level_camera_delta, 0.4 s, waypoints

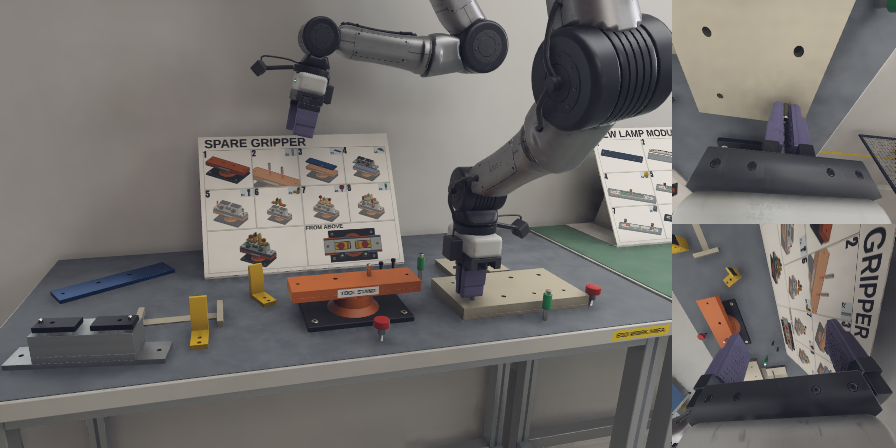R -72 99 1013, -22 97 -5, -21 0 98, 94. L 229 347 795, 0 100 0, 23 0 -97, 7. Base. Camera 392, 0 28 96, 100 0 0

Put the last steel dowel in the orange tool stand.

L499481498500500500493 B500500500
